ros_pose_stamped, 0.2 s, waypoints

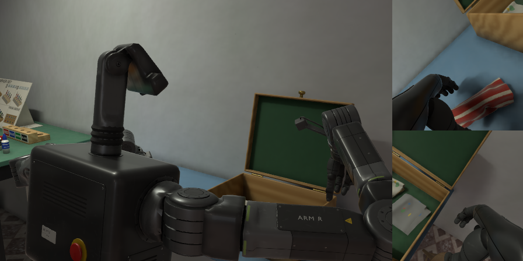R 534 -295 202, -9 9 -99, 100 0 -9, 59, tips 15 10 124, 24 84 125, 6 84 125, -10 41 66, -21 39 59. L 486 313 58, 0 0 -100, -99 12 0, 84, tips 15 3 124, 21 -96 125, 4 -96 125, -12 -97 122, -27 -95 107. Base. Camera -436 -654 615, 74 62 -25, 64 -77 -1
right_pose: {position: {x: 0.5336, y: -0.2954, z: 0.2025}, orientation: {x: -0.705, y: -0.706, z: 0.000, w: 0.063}}
right_gripper: {position: 0.0593}
right_thumb: {thumb_x: 0.0149, thumb_y: 0.0096, thumb_z: 0.1244}
right_index: {index_x: 0.0239, index_y: 0.0839, index_z: 0.1252}
right_middle: {middle_x: 0.0063, middle_y: 0.0839, middle_z: 0.1252}
right_ring: {ring_x: -0.0098, ring_y: 0.0407, ring_z: 0.0662}
right_little: {little_x: -0.0210, little_y: 0.0394, little_z: 0.0590}
left_pose: {position: {x: 0.4863, y: 0.3133, z: 0.0584}, orientation: {x: -0.664, y: 0.748, z: 0.002, w: 0.001}}
left_gripper: {position: 0.0839}
left_thumb: {thumb_x: 0.0150, thumb_y: 0.0028, thumb_z: 0.1242}
left_index: {index_x: 0.0206, index_y: -0.0959, index_z: 0.1252}
left_middle: {middle_x: 0.0042, middle_y: -0.0963, middle_z: 0.1254}
left_ring: {ring_x: -0.0123, ring_y: -0.0972, ring_z: 0.1217}
left_little: {little_x: -0.0272, little_y: -0.0950, little_z: 0.1069}
base: {forward: 0.0000, left: 0.0000, turn_left: 0.000}

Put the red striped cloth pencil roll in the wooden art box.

right_pose: {position: {x: 0.5337, y: -0.2955, z: 0.2024}, orientation: {x: -0.705, y: -0.706, z: 0.000, w: 0.063}}
right_gripper: {position: 0.0596}
right_thumb: {thumb_x: 0.0152, thumb_y: 0.0101, thumb_z: 0.1243}
right_index: {index_x: 0.0238, index_y: 0.0836, index_z: 0.1252}
right_middle: {middle_x: 0.0062, middle_y: 0.0836, middle_z: 0.1253}
right_ring: {ring_x: -0.0099, ring_y: 0.0407, ring_z: 0.0655}
right_little: {little_x: -0.0215, little_y: 0.0395, little_z: 0.0587}
left_pose: {position: {x: 0.4857, y: 0.3123, z: 0.0508}, orientation: {x: -0.664, y: 0.748, z: 0.002, w: 0.001}}
left_gripper: {position: 0.0784}
left_thumb: {thumb_x: 0.0150, thumb_y: -0.0032, thumb_z: 0.1252}
left_index: {index_x: 0.0206, index_y: -0.0924, index_z: 0.1262}
left_middle: {middle_x: 0.0042, middle_y: -0.0957, middle_z: 0.1254}
left_ring: {ring_x: -0.0123, ring_y: -0.0942, ring_z: 0.1217}
left_little: {little_x: -0.0277, little_y: -0.0950, little_z: 0.1069}
base: {forward: 0.0002, left: 0.0001, turn_left: 0.000}
